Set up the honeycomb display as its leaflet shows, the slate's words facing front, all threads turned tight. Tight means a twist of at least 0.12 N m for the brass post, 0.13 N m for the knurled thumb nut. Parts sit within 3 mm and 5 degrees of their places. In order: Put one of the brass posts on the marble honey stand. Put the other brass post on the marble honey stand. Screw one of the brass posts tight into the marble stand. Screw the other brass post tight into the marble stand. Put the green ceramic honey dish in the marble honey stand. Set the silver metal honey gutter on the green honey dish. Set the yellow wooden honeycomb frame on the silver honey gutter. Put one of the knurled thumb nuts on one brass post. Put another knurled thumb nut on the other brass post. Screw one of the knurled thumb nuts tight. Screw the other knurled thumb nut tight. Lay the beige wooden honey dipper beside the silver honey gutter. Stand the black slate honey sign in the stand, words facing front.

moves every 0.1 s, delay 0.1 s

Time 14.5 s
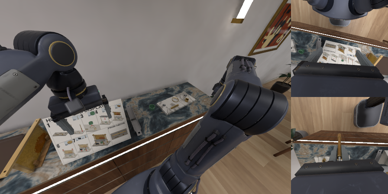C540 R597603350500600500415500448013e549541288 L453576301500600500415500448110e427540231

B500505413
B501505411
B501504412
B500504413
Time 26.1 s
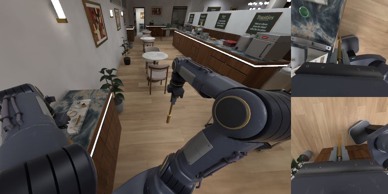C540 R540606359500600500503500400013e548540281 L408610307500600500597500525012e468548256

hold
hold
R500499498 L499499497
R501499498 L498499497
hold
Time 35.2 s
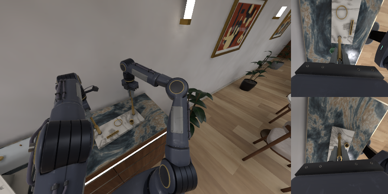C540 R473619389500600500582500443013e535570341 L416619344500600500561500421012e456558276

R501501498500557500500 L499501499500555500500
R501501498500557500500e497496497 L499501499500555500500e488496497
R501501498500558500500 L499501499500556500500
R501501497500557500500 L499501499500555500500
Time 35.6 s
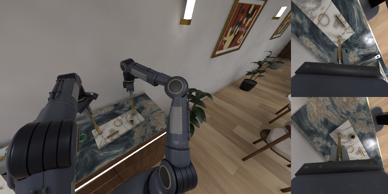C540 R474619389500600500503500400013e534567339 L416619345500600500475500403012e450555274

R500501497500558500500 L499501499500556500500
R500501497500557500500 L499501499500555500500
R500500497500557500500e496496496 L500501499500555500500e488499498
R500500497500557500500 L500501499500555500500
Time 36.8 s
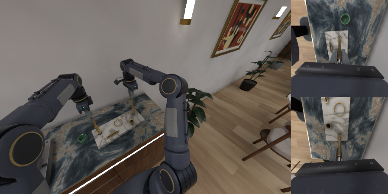C540 R473619389500600500432500573013e528559332 L416619345500600500450500587012e433552268

R499500498500557500500 L500500497500555500500
R499500498500558500500 L500500497500556500500
R500500498500557500500e495498497 L500500497500556500500e490502500
R500500498500553500500 L500500497500556500500
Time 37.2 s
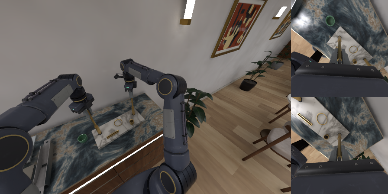C540 R474619389500600500519500598013e524557329 L417619345500600500538500592012e427552267

R500500498500534500500 L500500497500556500500
R499500498500512500500 L499500497500551500500
L499500497500533500500
hold
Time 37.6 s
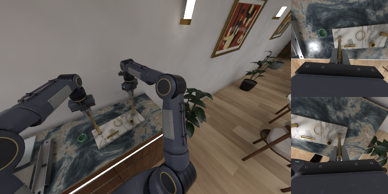C540 R474619389500600500557500582013e523557328 L416619344500600500589500546012e423553266

hold
hold
R500501498500500500510 L500501498500500500510
R500501498500500500508 L500501498500500500508
hold
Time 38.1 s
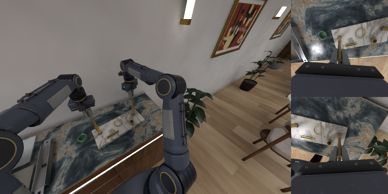C540 R473619389500600500557500582013e523557328 L416619344500600500594500535012e422553266

hold
R500499499
L500499498
R501498499500487500500 L500498499500487500500
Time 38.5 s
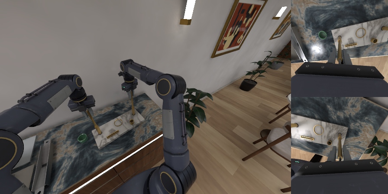C540 R473620389500600500557500582021e523557328 L416620344500600500594500535020e422553266

R501498499500465500500 L499498500500464500500
R501499499500449500500 L499499500500449500500
R500499498500443500500 L500499500500444500500e515499504
R501499498500442500500 L500499499500442500500
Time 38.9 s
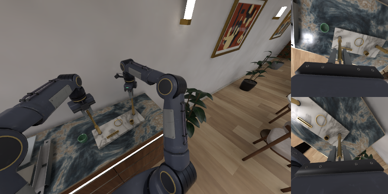C540 R474619389500600500506500600021e525557329 L416619345500600500562500578020e424553267

R500499498500442500500e508506508 L501499499500442501500
R500499499500442500500 L500500499500443501500
R500500499500443500500 L500500499500444500500
R500499499500443500500 L500499498501444500500
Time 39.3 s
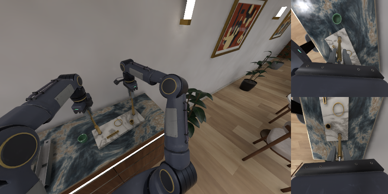C540 R474620389500600500436500577021e528559332 L416620345500600500492500600020e430552268

R500499498500441500500 L500499498501443500500
R500499498500442500500 L500499498500443500500e515502505
R500500498500442500500 L500500499500442500500
R500500499500442500500e505509509 L501499499500442500500
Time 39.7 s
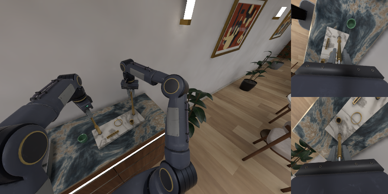C540 R474619389500600500400500492021e530561334 L416619345500600500415500552020e435552269

R500499499500443500500 L500499499500444500500
R500499499500443500500 L500499499500444500500
R500499498500443500500 L500500498500444500500
R500499498500442500500 L500500498501443500500e515504506
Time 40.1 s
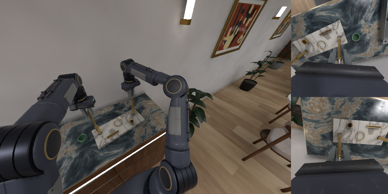C540 R474619389500600500439500420021e532564336 L416619345500600500404500472020e441553271

R500499499501442500500 L500500498501443500500
R500499499501442500500e504510508 L500499498500443500500
R500499498500442499500 L499499498500443500500
R500500499500443499500 L500500499500443500500
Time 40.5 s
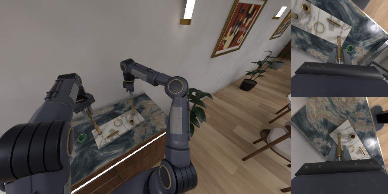C540 R474619389500600500520500402021e534566339 L416619345500600500457499410020e447554273

R500500498500442500500 L500500499501443500500e515507509
R500499498500442500500 L500499498501443500500
R500498498500442500500 L500499498500443500500
R500499498500455500500e502509506 L499499498500456500500
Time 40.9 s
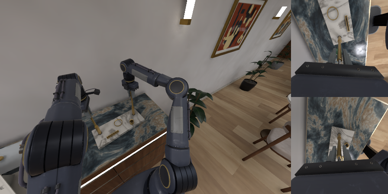C540 R474619389500600500587500451021e535569341 L416619345500600500539500408020e454557275

R499500499500479500500 L499500499500479500500
hold
hold
R500499498500500500500
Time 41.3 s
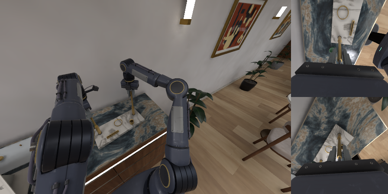C540 R474619389500600500598500479021e536571343 L416619345500600500564500424020e456558277

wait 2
R500499498501500500486 L500499498501500500486
hold
L500499498500500500500
hold
